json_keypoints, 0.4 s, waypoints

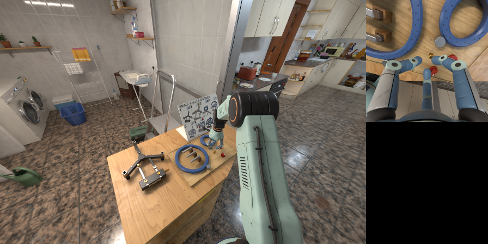R 490 -254 83, -1 1 -100, 0 -100 -1, 24, tips 0 -20 146, 18 10 146, -17 10 146. Base. Camera 49 174 713, 74 -33 -59, -41 -91 0
{"arm": {"points": [490.6, -255.2, 203.3, 489.8, -231.7, 83.5, 489.6, -275.9, 83.0], "thumb": [0.0, -20.3, 146.4], "index": [17.7, 9.6, 146.2], "middle": [-17.1, 10.3, 146.3]}, "base": [0.0, 0.0, 0.000]}

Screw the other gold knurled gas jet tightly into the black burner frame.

{"arm": {"points": [488.1, -270.5, 170.2, 487.5, -246.9, 50.5, 486.7, -291.4, 50.0], "thumb": [0.0, -20.4, 146.4], "index": [17.7, 9.7, 146.1], "middle": [-17.6, 10.7, 146.2]}, "base": [-0.1, 0.2, 0.000]}
